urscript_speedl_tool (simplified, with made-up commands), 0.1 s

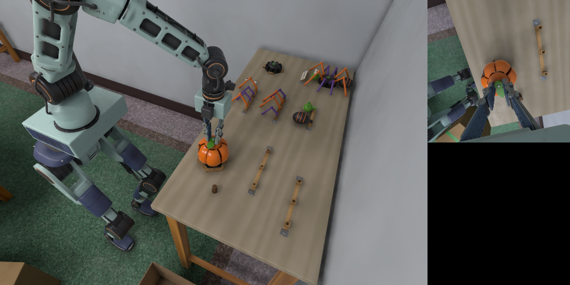R 5 633 565, 0 100 0, 91 0 -42, 21. Base. Camera 1569, 1 76 65, 100 -1 0

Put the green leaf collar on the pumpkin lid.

speedl(in_tool([-0.001, 0.000, 0.007, 0.00, 0.00, 0.00]), a=5)
rq_move(238)
set_base([0.000, 0.000, 0.00])
